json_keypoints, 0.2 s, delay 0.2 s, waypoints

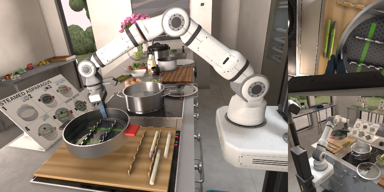R 667 133 1042, -9 -4 -99, -25 97 -2, 5. Base. Camera 286 784 1419, 26 -88 -39, -97 -23 -11
{"arm": {"points": [677.8, 138.4, 1161.0, 670.0, 121.3, 1041.8, 663.8, 145.6, 1041.4]}, "base": [0.0, 0.0, 0.000]}

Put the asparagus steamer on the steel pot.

{"arm": {"points": [678.9, 100.0, 1178.8, 672.6, 88.6, 1059.1, 663.8, 106.6, 1059.5]}, "base": [0.3, -0.1, 0.001]}
